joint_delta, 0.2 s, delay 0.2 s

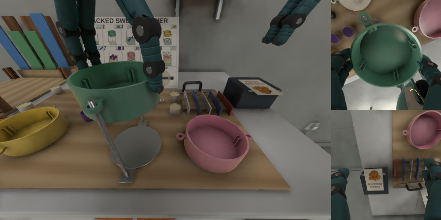R joints 100 79 -80 115 106 -87 -33, 404 -249 224, 0 0 -100, 0 100 0, 126, tips 0 -75 146, 12 74 147, -12 74 147. L joints 97 50 -73 119 -82 87 -31, 354 69 182, 0 0 -100, -50 -86 0, 113, tips 0 66 146, 12 -64 147, -12 -64 147. Torso joints 483. Base. Head 0 37. Camera 195 0 232, 80 0 -60, 0 -100 0

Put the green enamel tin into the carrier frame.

L475491482504465483504485t500482503i500514502m500514502 B500500500
